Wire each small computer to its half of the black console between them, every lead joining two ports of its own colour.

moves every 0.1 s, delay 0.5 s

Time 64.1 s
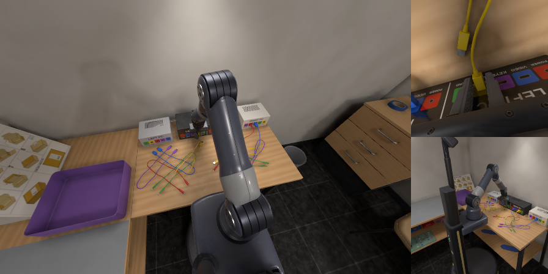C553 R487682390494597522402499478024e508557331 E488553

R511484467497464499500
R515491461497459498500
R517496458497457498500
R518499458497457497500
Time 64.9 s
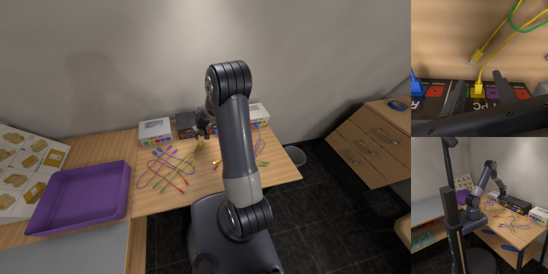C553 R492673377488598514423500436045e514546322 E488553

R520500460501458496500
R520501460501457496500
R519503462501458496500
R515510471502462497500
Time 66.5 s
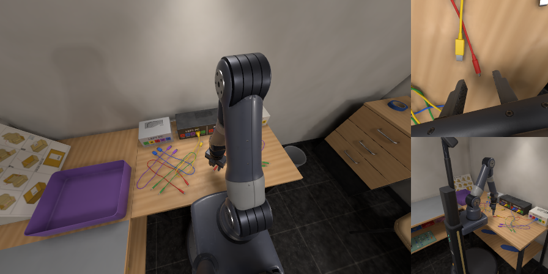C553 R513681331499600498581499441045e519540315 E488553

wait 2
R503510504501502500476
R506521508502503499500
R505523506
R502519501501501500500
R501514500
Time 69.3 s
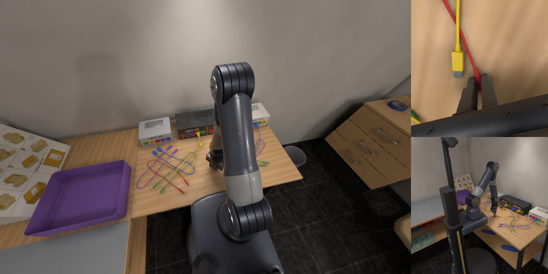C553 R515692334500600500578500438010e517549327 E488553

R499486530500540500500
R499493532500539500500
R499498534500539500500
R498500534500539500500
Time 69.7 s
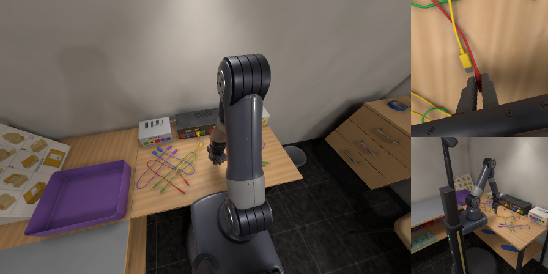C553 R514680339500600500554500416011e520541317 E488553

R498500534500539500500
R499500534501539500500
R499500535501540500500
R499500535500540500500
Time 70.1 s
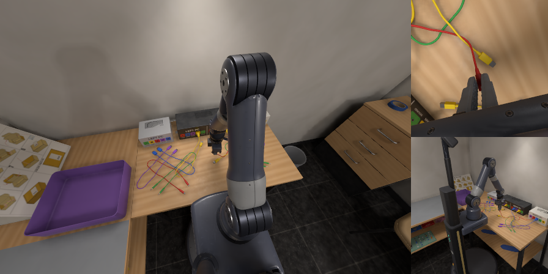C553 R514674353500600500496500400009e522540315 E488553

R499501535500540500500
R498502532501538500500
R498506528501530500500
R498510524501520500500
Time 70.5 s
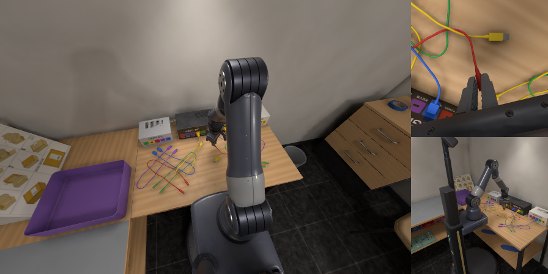C553 R513674368500600500441500420009e522544322 E488553

R499511516500510500500
R499509508
R500505502
R500501500
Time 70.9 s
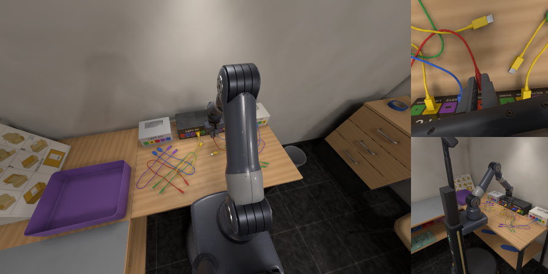C553 R511675383500600500406500466009e521551329 E488553

hold
hold
hold
hold
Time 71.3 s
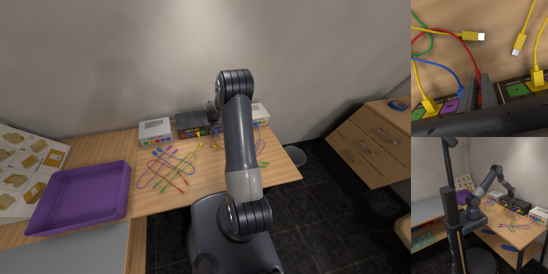C553 R511680389500600500402500478009e521557335 E488553

hold
R500499498
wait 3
R498496492
R494495484
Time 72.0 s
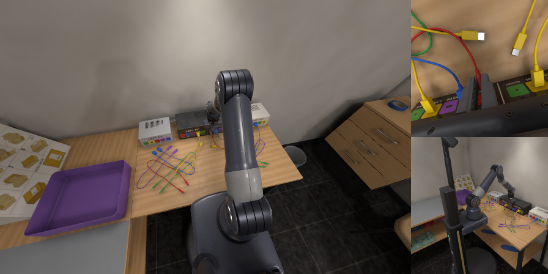C553 R511680390500600500402500478009e521558335 E488553

R488503480
R485514481
R490520488
R497520496
R500516499
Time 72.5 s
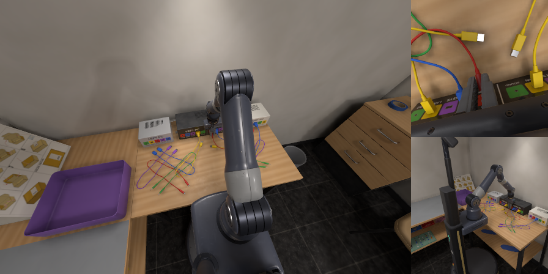C553 R510679388500600500402500478009e520557334 E488553

R500511499501500500512
R500506499
R501502499
hold
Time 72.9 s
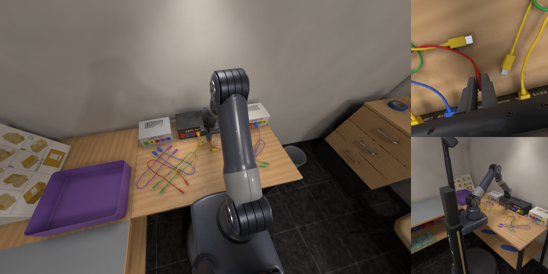C553 R505684381500600500402500478009e517557334 E488553

hold
hold
hold
R500488499
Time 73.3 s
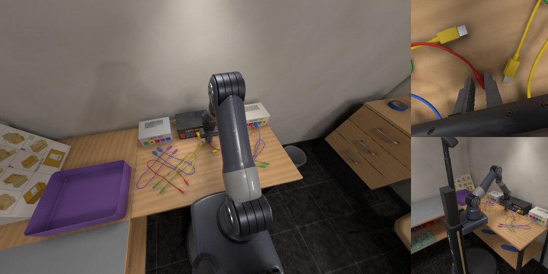C553 R505690381500600500402500478021e516560336 E488553

R500475500500500500524
R500463500
R500460501499500501500
R500481503
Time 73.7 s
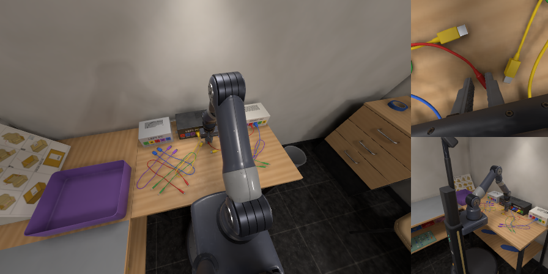C553 R505690381500600501402500478021e516560336 E488553

R500507505
R500517503
R500514501
R500507500
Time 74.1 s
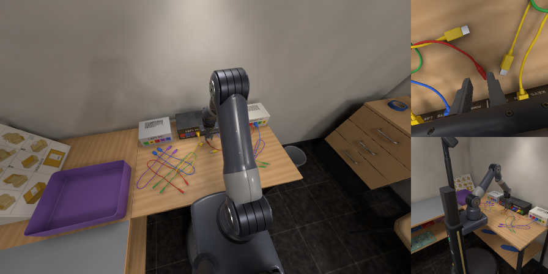C553 R505680381500600501402500478030e517554331 E488553

hold
hold
hold
R499505497500491500476
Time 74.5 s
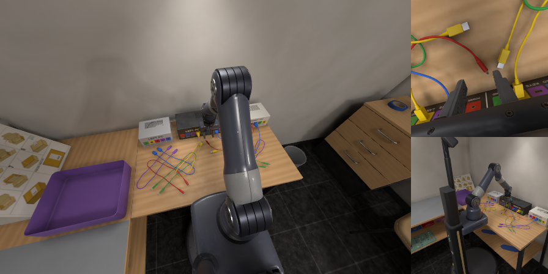C553 R505679383500600499402499478045e517554332 E488553

R498511494500481500500
R497513493500478500500
R497512495501479500500
R498515496501487500500
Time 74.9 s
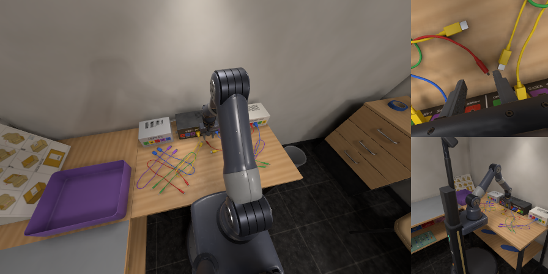C553 R504681383500600500402499478045e517556333 E488553

R500517498500496500500
R501513499
R501507500
R501503499
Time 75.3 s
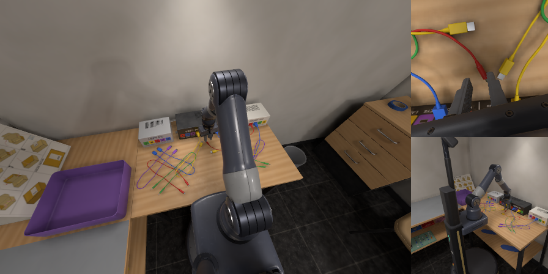C553 R503685381500600500410500457022e516557334 E488553

R501501499500500500479
hold
hold
hold
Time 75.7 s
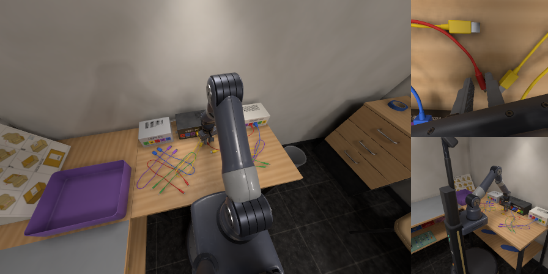C553 R503691380500600500415500447021e514561337 E488553

R500500499
hold
hold
R500491499
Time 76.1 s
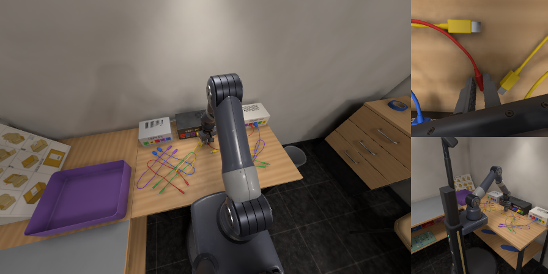C553 R503692381500600500415500447011e514562337 E488553

R501480499500502500500
R502468500501508500500
R505463503502515501500
R514470509503520501500
R521480516503520501500
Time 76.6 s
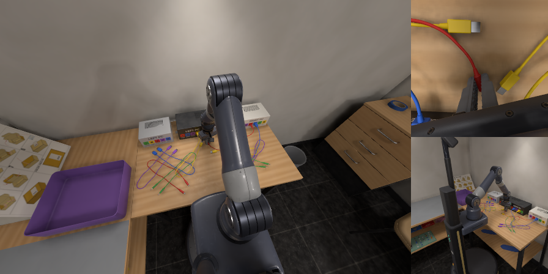C553 R503692380500600500415500447010e514562337 E488553

R518496517502514501500
R510508514501507500500
R504512510
R501510506
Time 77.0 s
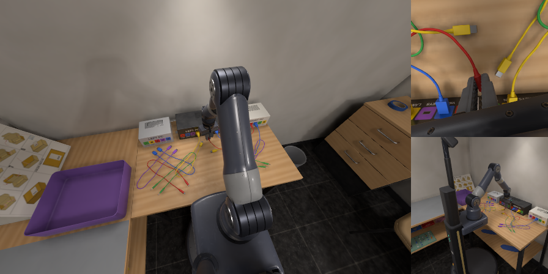C553 R504679382499600502408500461010e517554331 E488553

R500505502
hold
hold
R500499499
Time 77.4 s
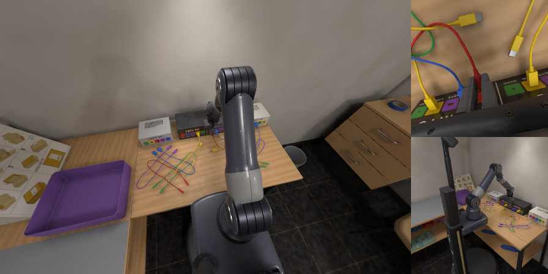C553 R511678388499600504402500478010e521554332 E488553

R500500501
R500502502
R500503502
R500503503
R500503503
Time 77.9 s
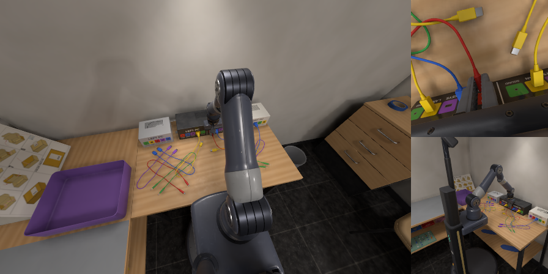C553 R510680390499600505402500478010e521556334 E488553

R500502502500501501500
R500501502
R500500503
R500499504
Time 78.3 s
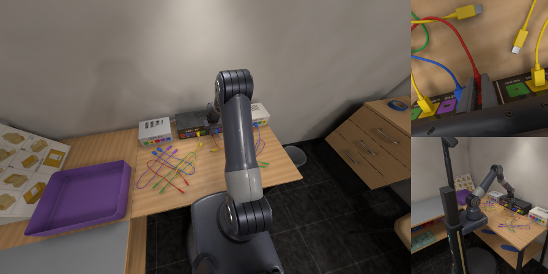C553 R510681391499600504402500478010e520557335 E488553

R500499504
R499499504
R499499504
R499499505
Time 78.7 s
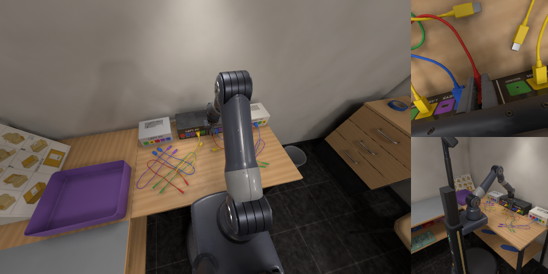C553 R510683392499600504402500479010e520559336 E488553

R499499506
R498499507
R498499507
R498499507
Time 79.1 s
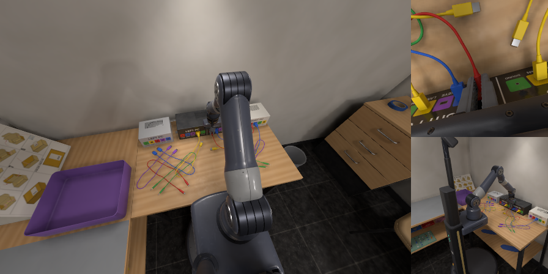C553 R510682394499600504402500479010e520560337 E488553

R498500509
R498500510
R497499512
R500500501502500500500
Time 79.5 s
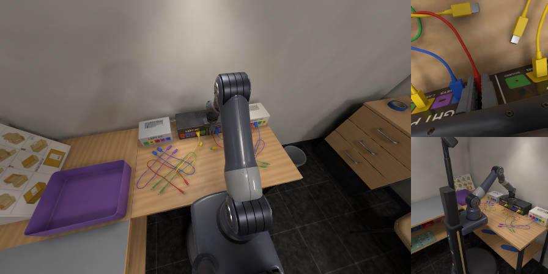C553 R509682396499600503402500479010e520561338 E488553

hold
hold
hold
hold
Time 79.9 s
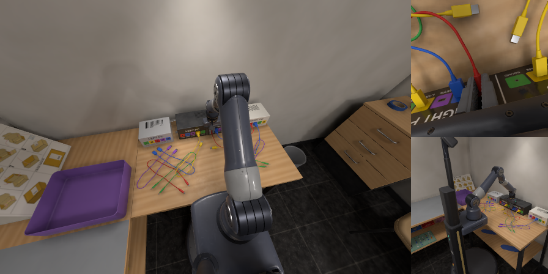C553 R509682396499600502402500479010e520562339 E488553

hold
R500499500502500501511
hold
R500499499
R500497498
R501489495500499500500
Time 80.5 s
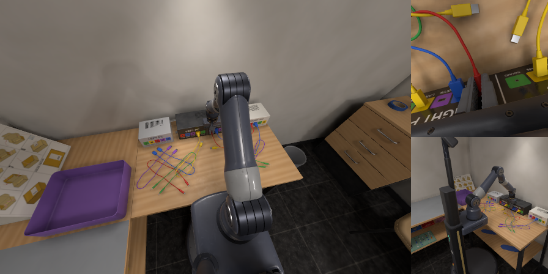C553 R509683396499600503402500479010e520561338 E488553

R502482491500496500528
R504482485500482500500
R505486479499468499500
R505489476499462499500
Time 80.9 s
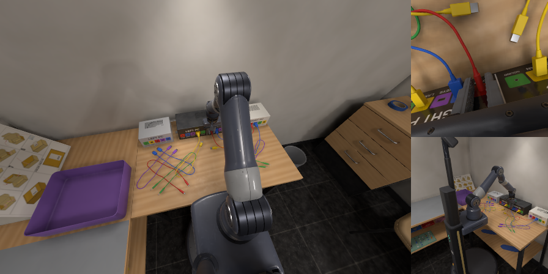C553 R509682395499600505402500479021e520561338 E488553

R505491474499461500500
R505494474499462500500
R504496473499461499500
R503500474499462499500
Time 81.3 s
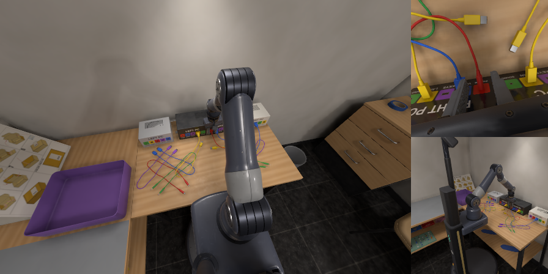C553 R510676391498600504408500460043e521555333 E488553

R503504475500462499500
R502511481500462500500
R501516488500467500500
R501516494500479499500
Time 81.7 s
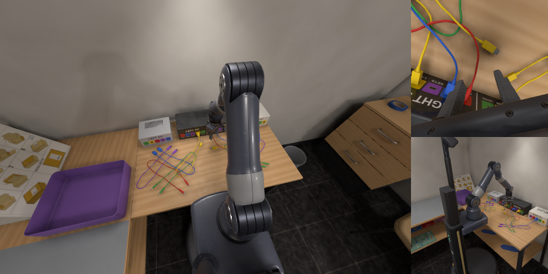C553 R512673380497600502446500416049e523549327 E488553

R501512498500490499500
R501506500500497500500
hold
hold
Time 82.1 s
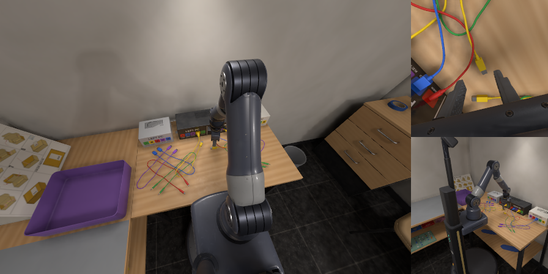C553 R513676371498600500500500400049e523546325 E488553

hold
R500501499500501500473
R501503499500502500500
R501504499500502500500
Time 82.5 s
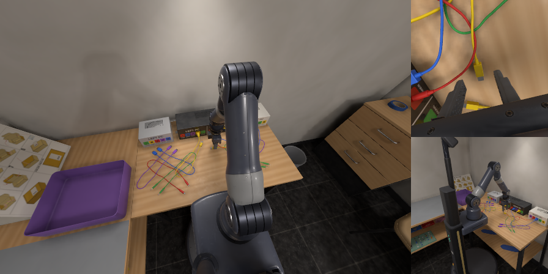C553 R513681370499600500515500401049e522549328 E488553

R501505499500503499500
R501505499500503499500
R501505499500503500500
R502505499500503500500
R502505499500503499500
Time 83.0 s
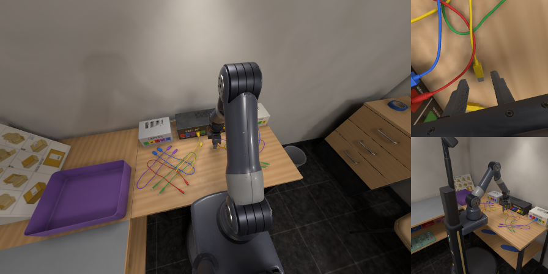C553 R514682370499600500513500401035e522550328 E488553

R501505500500503499500
R500505499
R500505499
R501505499
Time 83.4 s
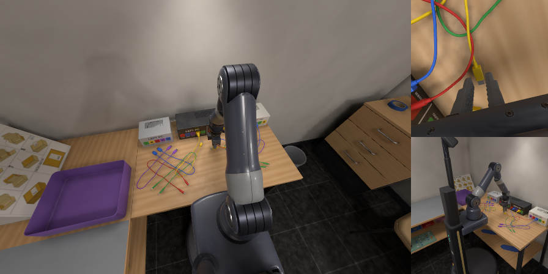C553 R514684369499600500508500400022e521551330 E488553

R501505500
R500505499
R500505499
R501504499
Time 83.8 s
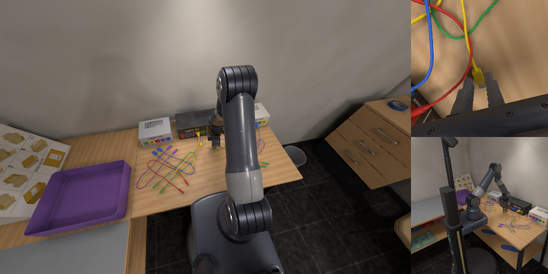C553 R514687369500600499505499400022e521553331 E488553

hold
hold
hold
R500502499501500501500
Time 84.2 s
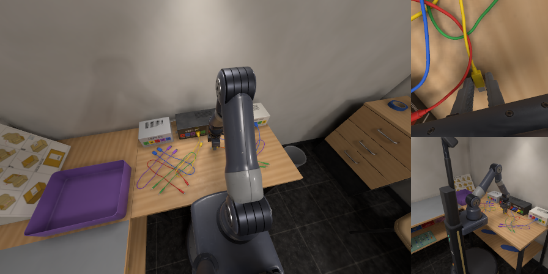C553 R514689369500600500505499400022e521555333 E488553

R500504499501500501478
R500503500
R500501501
hold
R501500500
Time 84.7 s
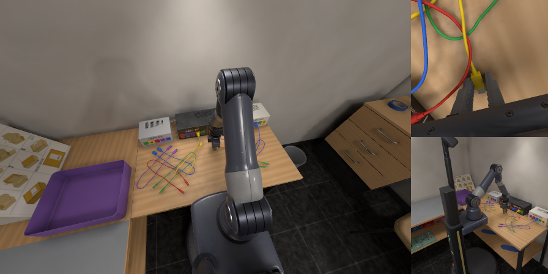C553 R514690369500600499505499400022e521555333 E488553

hold
hold
R503489501
R507477503500502500500
